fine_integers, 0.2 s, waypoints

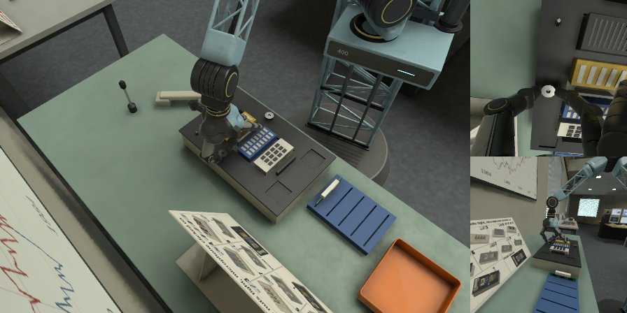R 674 -220 103, 0 1 -100, -98 19 0, 24, tips 0 -26 174, 30 125 156, 0 21 178, -30 127 155. Base. Camera 1115 100 899, -46 -29 -84, -50 87 -3
67442,-21955,10349,-19982,24115,77,2397,0,-2617,17419,3035,12537,15640,0,2110,17768,-3034,12656,15516,0,0,0

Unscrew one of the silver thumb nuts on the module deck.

67485,-21927,10319,-19941,24124,67,728,0,-2217,17019,3034,12674,15576,0,810,17368,-3034,12675,15550,39,-1,-2
